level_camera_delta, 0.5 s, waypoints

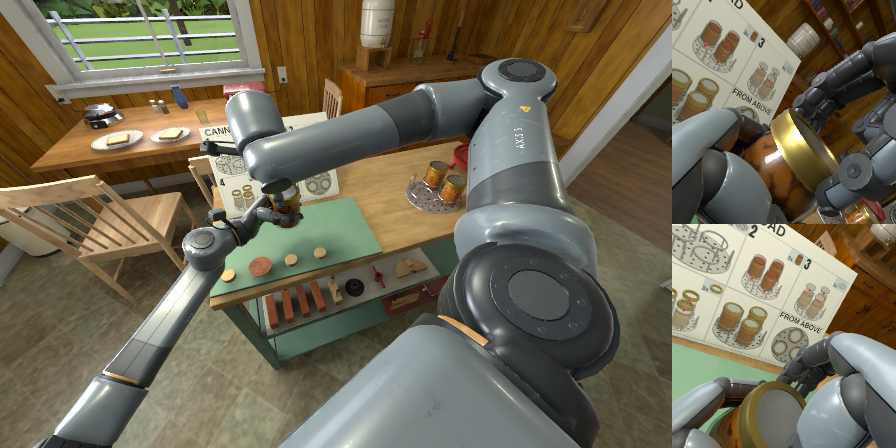R -123 329 424, -1 100 -2, 9 2 100, 64, tips 14 6 124, 27 86 125, 6 86 124, -14 43 56. L -102 383 426, 98 12 19, 19 -4 -98, 46, tips 17 -15 124, 27 -81 125, 6 -75 124, -16 -80 121. Base. Head -37 46. Camera 564, 0 72 69, 100 0 0

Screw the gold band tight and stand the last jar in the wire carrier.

R500499499500524500485t508533496i499484499m499483497r500500500 L502499499500501500484t501482497i501507500m500509497r500506499 B500500500
